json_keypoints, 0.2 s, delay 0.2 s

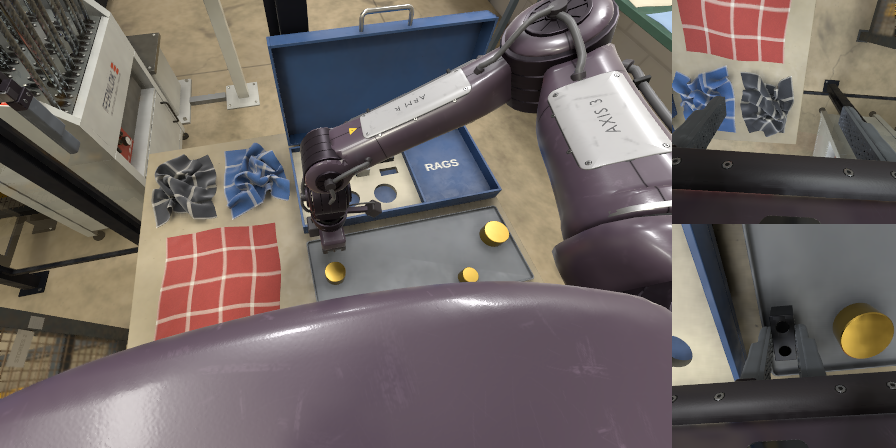R 373 -51 29, 0 -1 -100, -100 2 0, 21. L 444 344 355, 0 0 -100, 0 100 0, 110. Base. Head -11 63. Camera 117 -11 636, 44 -9 -89, -20 -98 0
{"right": {"points": [373.0, -50.0, 149.3, 393.0, -51.0, 29.2, 352.4, -50.3, 29.3]}, "left": {"points": [444.5, 344.2, 475.4, 444.3, 408.9, 355.2, 444.3, 278.9, 355.5]}, "base": [0.0, 0.0, 0.000], "head": [-0.199, 1.101]}

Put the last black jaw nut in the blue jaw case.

{"right": {"points": [372.8, -50.0, 156.1, 382.6, -50.8, 36.1, 362.6, -50.4, 36.1]}, "left": {"points": [444.5, 344.1, 475.3, 444.3, 409.0, 355.3, 444.3, 279.0, 355.3]}, "head": [-0.198, 1.099]}
